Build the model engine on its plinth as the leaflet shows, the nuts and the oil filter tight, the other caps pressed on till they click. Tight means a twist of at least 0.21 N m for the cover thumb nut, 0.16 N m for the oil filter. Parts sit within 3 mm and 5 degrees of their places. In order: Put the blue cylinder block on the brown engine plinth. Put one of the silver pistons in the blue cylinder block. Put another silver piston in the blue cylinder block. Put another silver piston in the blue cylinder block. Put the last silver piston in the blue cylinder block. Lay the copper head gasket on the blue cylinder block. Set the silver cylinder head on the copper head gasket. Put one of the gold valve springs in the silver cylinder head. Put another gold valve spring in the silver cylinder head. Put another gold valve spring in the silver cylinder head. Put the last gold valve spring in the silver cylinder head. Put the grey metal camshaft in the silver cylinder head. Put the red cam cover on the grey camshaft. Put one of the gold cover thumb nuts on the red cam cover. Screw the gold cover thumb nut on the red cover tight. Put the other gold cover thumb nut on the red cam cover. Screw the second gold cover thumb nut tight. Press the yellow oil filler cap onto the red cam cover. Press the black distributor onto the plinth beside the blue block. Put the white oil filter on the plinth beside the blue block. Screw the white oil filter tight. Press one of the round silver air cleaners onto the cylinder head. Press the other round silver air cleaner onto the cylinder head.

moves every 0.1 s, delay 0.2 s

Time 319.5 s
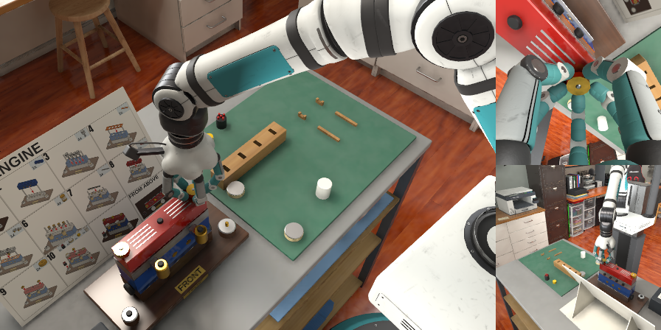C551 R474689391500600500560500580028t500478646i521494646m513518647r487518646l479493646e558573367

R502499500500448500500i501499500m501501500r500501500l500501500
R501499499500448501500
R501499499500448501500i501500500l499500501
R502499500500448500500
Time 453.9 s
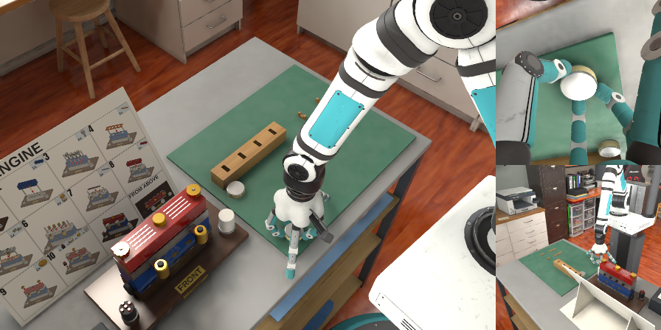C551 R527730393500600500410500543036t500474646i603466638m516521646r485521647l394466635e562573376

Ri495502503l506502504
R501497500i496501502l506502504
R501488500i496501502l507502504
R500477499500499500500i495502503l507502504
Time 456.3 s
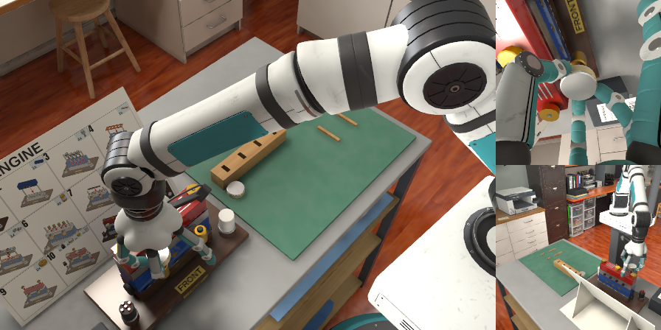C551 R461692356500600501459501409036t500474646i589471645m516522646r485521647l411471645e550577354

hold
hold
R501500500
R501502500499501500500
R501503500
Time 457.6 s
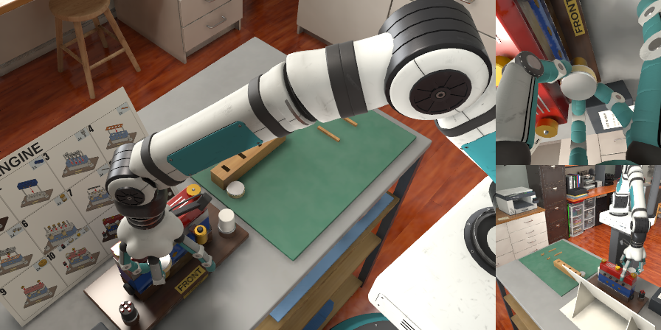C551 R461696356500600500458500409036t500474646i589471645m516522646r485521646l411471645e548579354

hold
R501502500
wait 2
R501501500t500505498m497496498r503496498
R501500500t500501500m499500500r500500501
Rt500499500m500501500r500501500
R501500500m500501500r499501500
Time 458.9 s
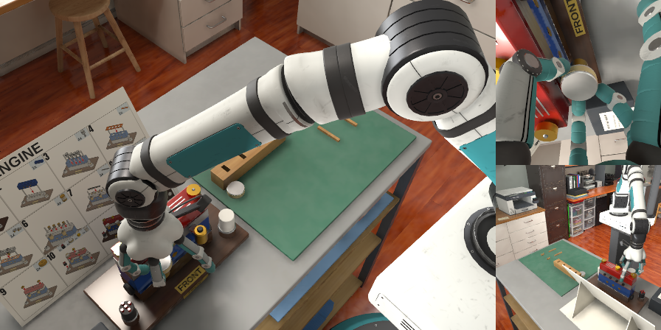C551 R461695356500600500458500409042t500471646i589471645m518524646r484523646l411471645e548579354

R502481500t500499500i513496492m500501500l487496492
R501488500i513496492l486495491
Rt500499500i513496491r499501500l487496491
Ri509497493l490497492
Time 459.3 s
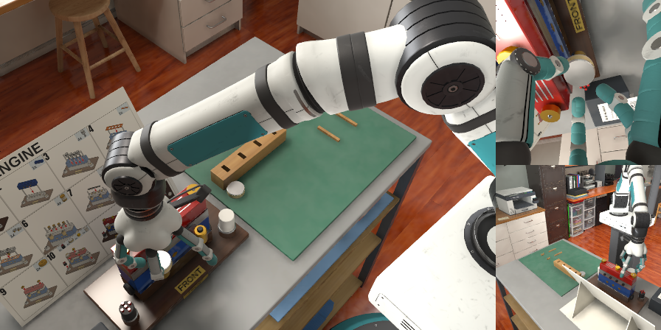C551 R461688357499600500458500409045t500469646i600468639m518525646r482525646l400467639e551576354

Ri508497494l492498493
R503498500t500499500i506498495m501501500r499501500
R504490503l497499497
R507481509
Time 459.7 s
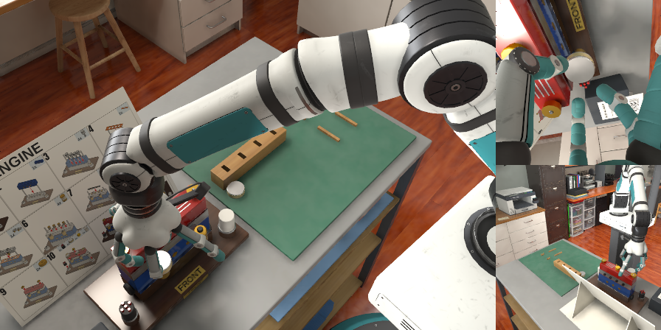C551 R461688357500600500458500409047t500468646i612463630m518525646r481525647l389464630e551576354

R514477524500502500500i503499497
R521479538500503500500
R526485549500504500500
R529493554500505499500
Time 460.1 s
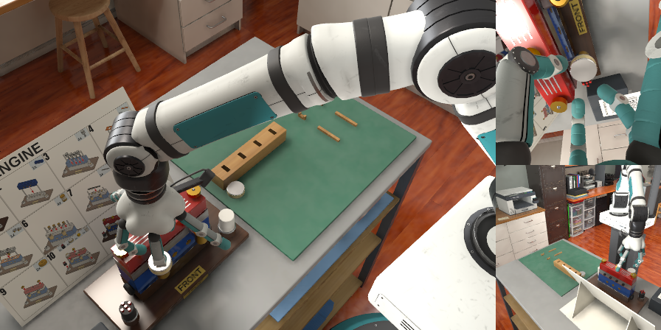C551 R465681364499600500456500410048t500468646i610464632m519526646r481526647l388464629e558572357

R530500556501505499500
R530506555501505500500
R529511554501505500500
R529516554501504500500
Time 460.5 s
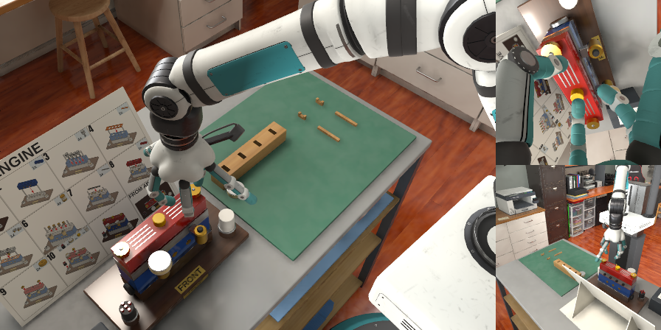C551 R477679387500600500450500413048t500468646i612464630m519526646r481526647l388464629e565568365

R528523552501504499500
R526530548500504499500
R522539540
R518547531501501500500
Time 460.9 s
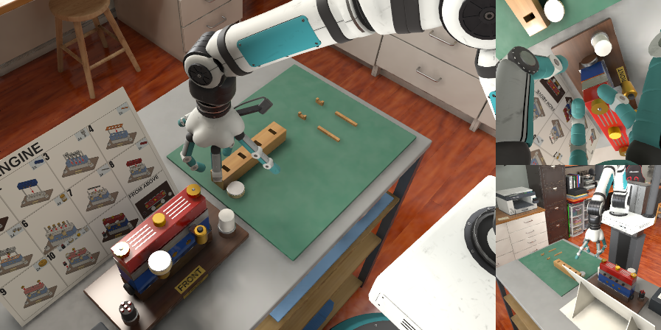C551 R489690413501600500444500417048t500468646i612464630m519526646r481526647l388464629e565570374

R511550518501502500500
R505548507
R502536501501501501500
R501523499
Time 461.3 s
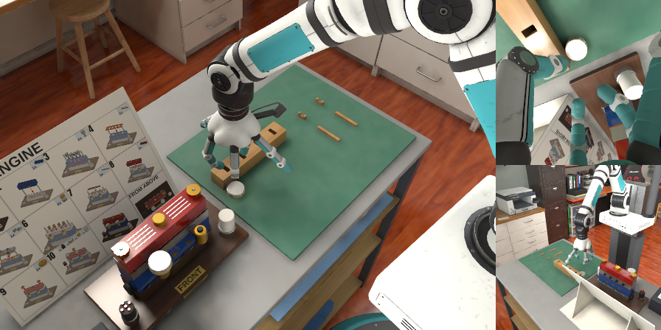C551 R494708422501600500442500418048t500468646i612464630m519526646r481526647l388464629e558578383

R501510499
R502503499
R501499500
hold
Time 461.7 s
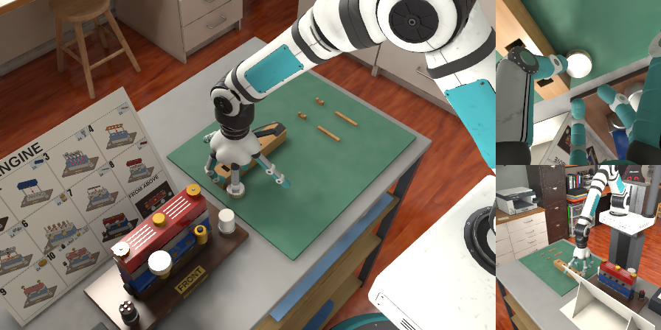C551 R494717422500600500442500418048t500468646i612464630m519526646r481526647l388464629e555581384

R501500500
R501509500
R500518500500501500500
R500522500
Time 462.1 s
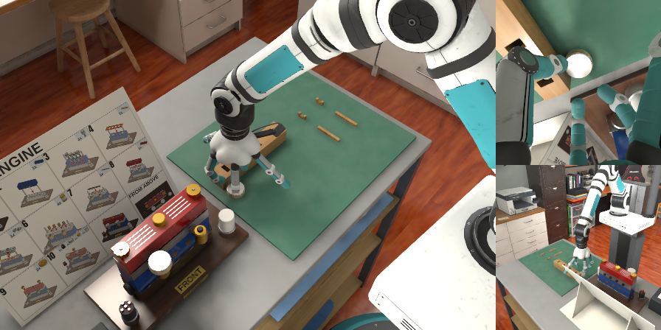C551 R494718422500600500442500418048t500468646i612464630m519526646r481526647l388464629e554582385

R500520500
R501516500
R502511500
R502505500
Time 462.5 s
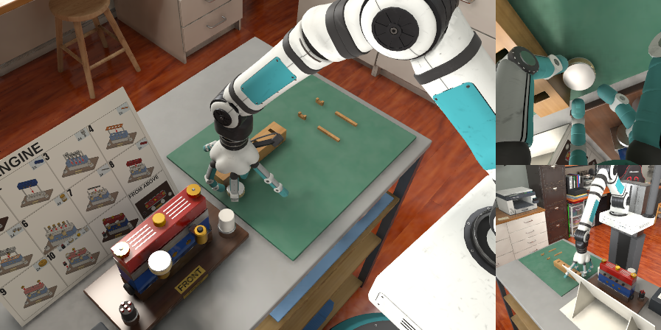C551 R494728422500600500441500419048t500468646i612464630m519526646r481526647l388464629e550587387

R501501500
hold
Rt500502500i501500499m499499500r501499500
Rt500505500m497496500r503496500
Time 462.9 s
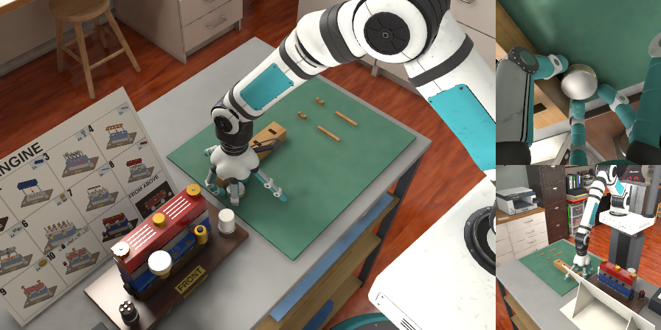C551 R494730422500600500441500419048t500468646i612464630m519526646r481526647l388464629e549588388

R502499500t500508500m495493500r505493500
Rt500505500m494492500r506492500
Rt500499500m500501500r503496500
Rt500504498m498497498r501499498
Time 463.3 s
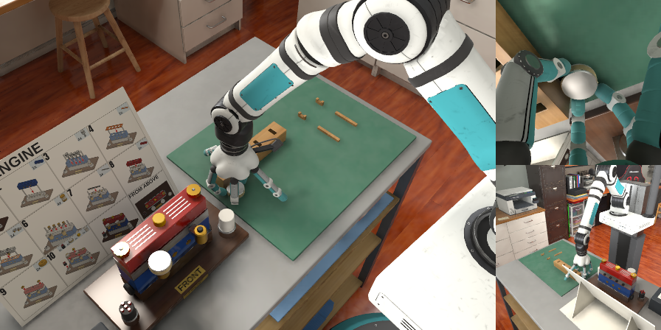C551 R494729422500600500441500419038t500472647i611464631m516522648r484521648l388464629e550588388

Rt500510496i499500500m496494497r504496497l501500502
Rt500511496i496501503m495493497r504495497l504501504
Ri494502505m495493496l506502505
Ri495502504m495492496l506502505
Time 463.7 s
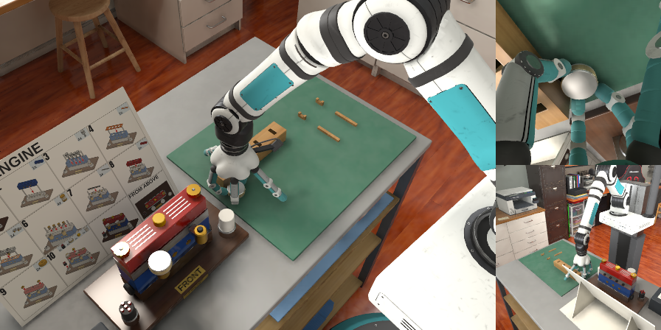C551 R494730422500600500441500419037t500474647i607465635m516523647r485521647l389464630e550588388

Ri497501502l506502505
Rr504494497l506502505
Rl506502504
R501497500i502499499l506502504
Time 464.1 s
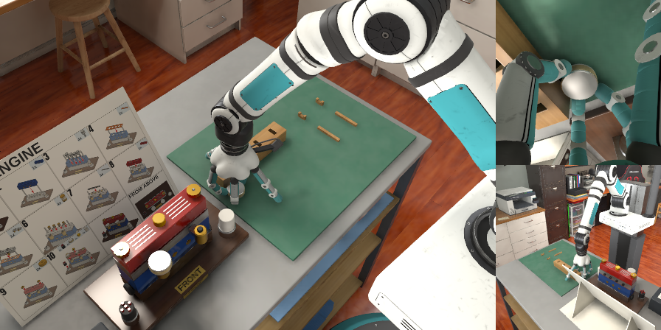C551 R494730422500600500441500419037t500474647i597468642m516522647r485521646l397467637e550588388

R501488500l507502504
R501477499l507502504
R501461497r503494497l507502504
R500449495500499500500l506502503
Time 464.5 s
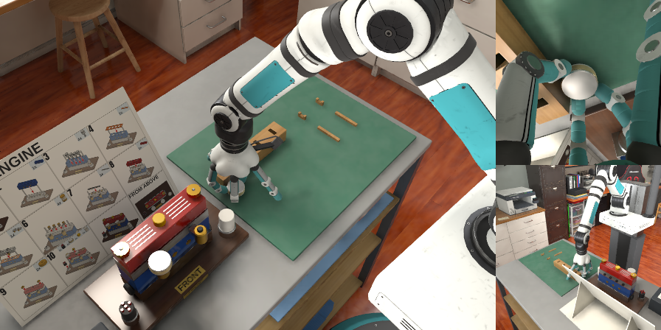C551 R494723422500600500441500419037t500474647i599467640m516522647r485521646l405469642e552585386

R497442488500498500500r504494497l505502502
R494441480500498500500t500511495m495491496r505493497
R491444471500497500500t500512494i499500500m494490495r505493496
R489450464499495500500m494489495r505492496
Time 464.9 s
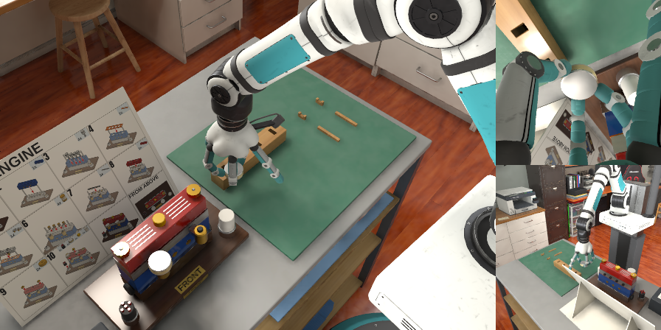C551 R492702417500600501443501418037t500474647i600467640m516522647r485521646l411471645e561574378

R487458456499494499500i498501501
R484467450499494499500i496502503
R482480445500494500500i495502503
R481492443500494500500
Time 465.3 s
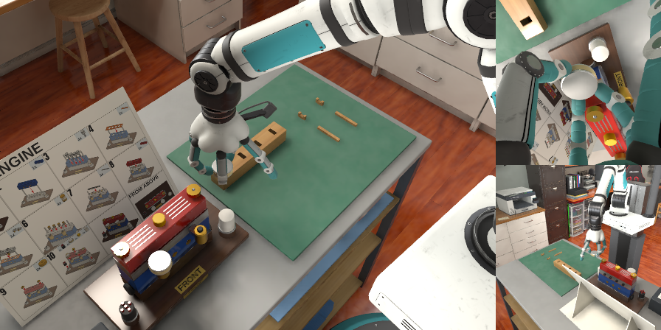C551 R486683398500600501450501414036t500474646i597468641m516522647r485521646l411471645e567567367

R485509450499495500500i499500500
R489523463499497500500i499500500
R494526479499497500500i498501501
R498520491t500510496i497501501m495490496r504493497
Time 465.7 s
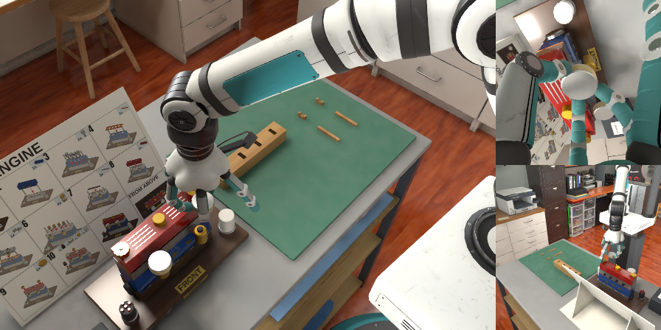C551 R479686377501600501456501410036t500474646i593470643m516522647r485521646l411471645e563569361

R501510498499499501500t500511495i497501501m494490495
R502503500500499501500t500508497i497501501m496492497r503495498
Rm496492496
hold
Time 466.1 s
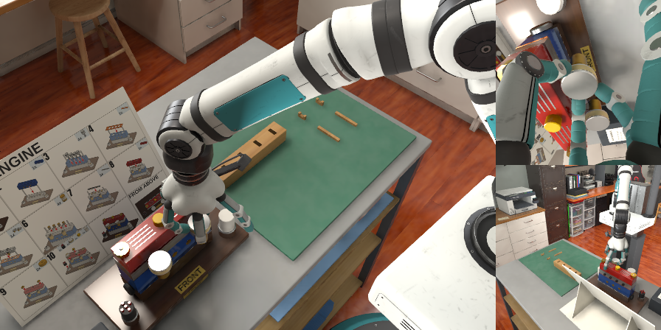C551 R478692375500600501458501409037t500474646i590471645m517522647r485521646l411471645e560570360

Rt500509496
R501500500
R502501500
R502502500
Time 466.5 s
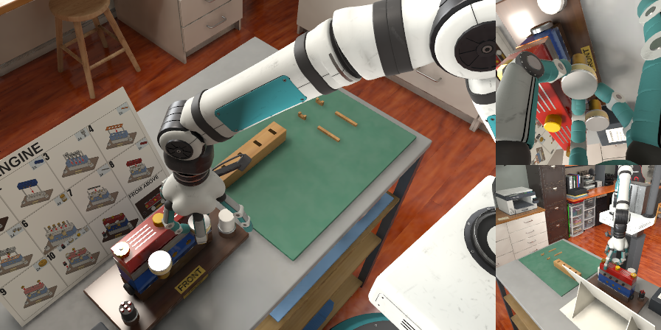C551 R478692375500600501458501409037t500474647i589471645m517522646r485521646l411471645e560570360

R502502500
R502503500
R502504500
R502504500
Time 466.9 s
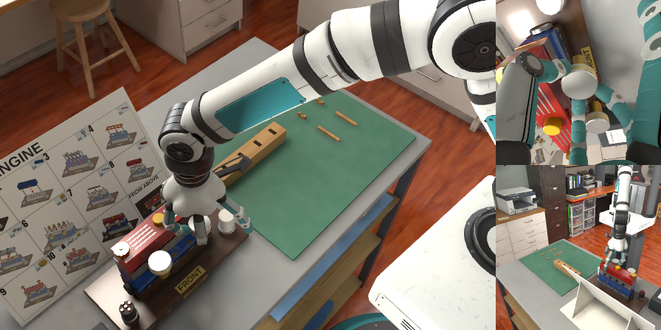C551 R478694375500600501458501409037t500474647i589471645m517522646r485521646l411471645e559571361

R501504500
R501505500
R502505500
R502502500
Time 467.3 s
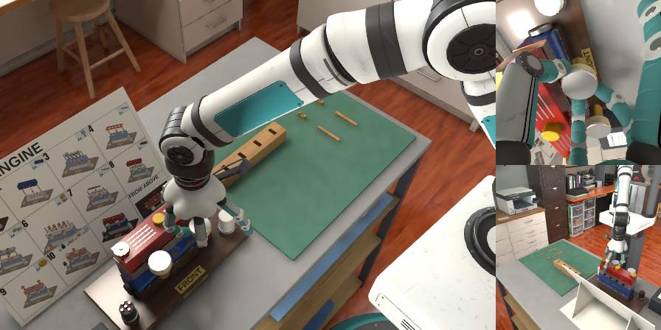C551 R478696375500600501458501409037t500474647i589471645m517522646r485521646l411471645e558572361

Rt501510495m495492496r503494497
Rt501511495m494491496r504493497
Rt501512494m494490495r504492496
Rt500509496m495492497r503494497
R502500500t500503499m498497499r501498499
R502498500t500499500m501500500r500501500
Rm501500500
Rt500499500m501501500r500501500
